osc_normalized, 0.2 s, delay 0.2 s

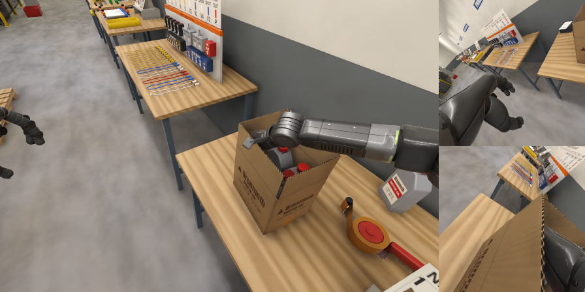R 555 -118 971, 0 0 -100, 93 38 0, 28, tips 16 25 124, 23 67 125, 6 69 125, -10 43 56, -22 42 51. L 328 359 1221, 14 -1 -99, -99 9 -14, 58, tips 15 -11 124, 24 -83 126, 6 -84 126, -10 -40 66, -21 -39 59. Base. Head 0 43. Camera 75 1 1483, 72 0 -69, 0 -100 0

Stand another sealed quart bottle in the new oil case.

[0.000, 0.000, 0.000, 0.000, 0.000, 0.000, 0.33, 0.001, -0.010, -0.001, -0.004, 0.012, -0.003, 0.000, 0.016, -0.001, 0.000, 0.000, 0.000, 0.000, 0.000, 0.000, 0.000, 0.000, 0.000, 0.000, 0.000, 0.000, -0.21, 0.000, 0.000, 0.000, 0.000, 0.000, 0.000, 0.000, 0.000, 0.000, 0.000, 0.000, 0.000, 0.000, 0.000, 0.000, 0.000, 0.000, 0.000, 0.000, 0.000]
